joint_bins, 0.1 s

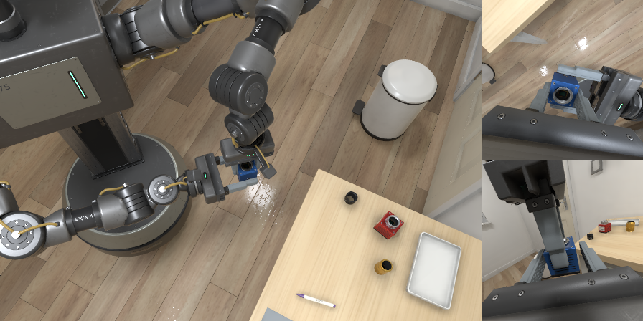R joints 69 -16 -99 78 11 -10 -109, 421 386 100, 10 99 0, 99 -10 1, 63. L joints -37 130 41 125 -68 23 149, 419 381 113, 0 0 -100, -11 -99 0, 45. Torso joints 584. Camera 769 211 930, -41 18 -90, 38 92 1

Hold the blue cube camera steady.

128 128 128 128 128 128 128 54 128 128 128 128 128 128 128 81 128
